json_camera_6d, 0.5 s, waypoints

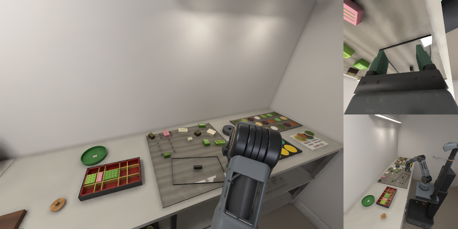R 324 261 740, -3 84 55, -11 54 -83, 67. Base. Head -18 31. Camera 691, 0 -86 -51
{"arm": {"position": [0.324, 0.261, 0.740], "rotation": [0.993, 0.088, -0.079, -0.114, 0.541, -0.833], "gripper": 0.067}, "base": [0.000, 0.000, 0.000], "head": [-0.318, 0.540]}

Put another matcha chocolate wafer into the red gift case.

{"arm": {"position": [0.446, 0.262, 0.756], "rotation": [0.998, -0.033, 0.051, 0.061, 0.519, -0.853], "gripper": 0.068}, "base": [0.000, 0.000, 0.000], "head": [-0.318, 0.540]}
